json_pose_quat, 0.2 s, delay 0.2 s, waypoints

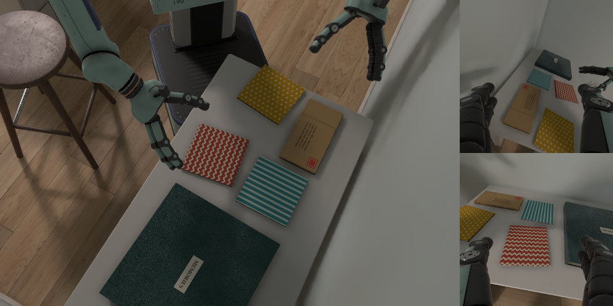R 609 -262 127, 51 58 -63, 78 -63 5, 152, tips 0 -95 175, 15 93 176, -15 93 176. L 570 167 241, 68 -56 -46, -45 -82 34, 152, tips 0 92 177, 15 -91 178, -15 -91 178. Camera 1110 -372 1150, -37 17 -91, 30 95 6
{"right": {"position": [0.609, -0.262, 0.127], "rotation": [0.164, -0.810, -0.400, -0.397], "gripper": 0.152, "thumb": [0.000, -0.095, 0.175], "index": [0.015, 0.093, 0.176], "middle": [-0.015, 0.093, 0.176]}, "left": {"position": [0.570, 0.167, 0.241], "rotation": [0.268, 0.846, -0.125, 0.443], "gripper": 0.152, "thumb": [0.000, 0.092, 0.177], "index": [0.015, -0.091, 0.178], "middle": [-0.015, -0.091, 0.178]}}

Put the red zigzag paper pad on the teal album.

{"right": {"position": [0.633, -0.201, 0.072], "rotation": [0.167, -0.796, -0.434, -0.388]}, "left": {"rotation": [0.269, 0.846, -0.126, 0.443]}}
